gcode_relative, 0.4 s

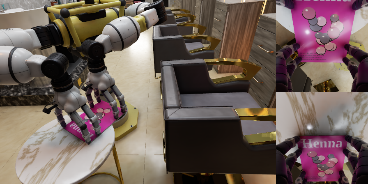R 579 -459 82, 0 0 -100, -98 -20 0, 169, tips 29 -96 235, 29 99 234, -29 99 234, -29 -97 234. L 541 -273 83, 1 0 -100, -98 -20 0, 169, tips 29 98 235, 29 -97 235, -29 -97 235, -29 99 234. Camera 1274 -616 662, -66 52 -54, 67 74 -10

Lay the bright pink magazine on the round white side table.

T1 G91 G1 X0.1 Y0.1 Z0.0 A0.0 B0.0 C0.0 S154.4
T2 G91 G1 X0.0 Y0.2 Z-0.5 A0.2 B-0.1 C0.0 S186.4
T2 M100 (thumb) 0.0 40.6 -2.8
T2 M100 (index) 0.0 -58.7 -1.2
T2 M100 (middle) 0.0 -59.2 -1.2
T2 M100 (ring) 0.0 59.7 -1.1
